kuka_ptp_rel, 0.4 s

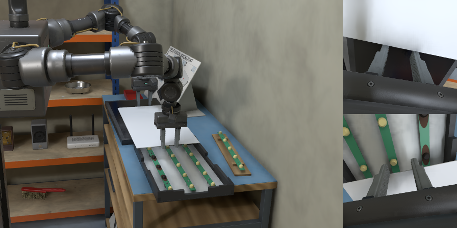R joints 97 15 -111 87 -71 8 67, 559 -137 889, 0 1 -100, -100 -8 0, 40. L joints 104 35 -117 102 -72 6 -109, 522 291 907, 0 6 -100, -100 -9 0, 40. Torso joints 722. Camera 263 -1584 1519, 19 93 -33, 98 -19 3

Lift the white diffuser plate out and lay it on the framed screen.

R: PTP_REL {A1 -1.45, A2 -10.90, A3 2.44, A4 -6.06, A5 -1.07, A6 0.05, A7 4.78}
R: GRIP(39.6)
L: PTP_REL {A1 2.33, A2 10.87, A3 -2.45, A4 0.36, A5 -1.42, A6 -0.70, A7 -10.20}
L: GRIP(39.6)
